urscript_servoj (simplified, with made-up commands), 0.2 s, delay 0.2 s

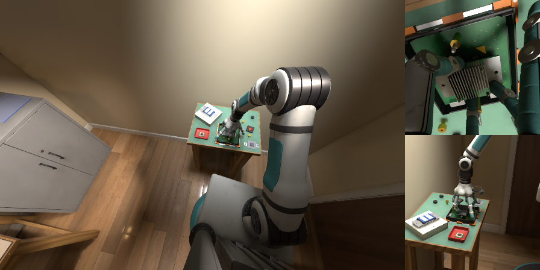R joints -20 39 109 7 31 -15, 528 191 49, -1 6 -100, 87 50 2, 49, tips 0 -31 147, 98 -32 141, 18 26 146, -20 27 147, -95 -31 142. Torso joints 704. Camera 7 209 834, 48 16 -86, 31 -95 0
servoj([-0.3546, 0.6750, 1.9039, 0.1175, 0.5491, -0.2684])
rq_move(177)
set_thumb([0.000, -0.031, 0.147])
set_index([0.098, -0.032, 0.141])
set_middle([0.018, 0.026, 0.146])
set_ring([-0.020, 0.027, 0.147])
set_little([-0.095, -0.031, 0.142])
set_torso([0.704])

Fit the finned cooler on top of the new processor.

servoj([-0.3569, 0.6934, 1.9024, 0.1099, 0.5291, -0.2640])
rq_move(200)
set_thumb([0.000, -0.026, 0.145])
set_index([0.102, -0.033, 0.138])
set_middle([0.016, 0.023, 0.145])
set_ring([-0.016, 0.021, 0.145])
set_little([-0.095, -0.031, 0.141])
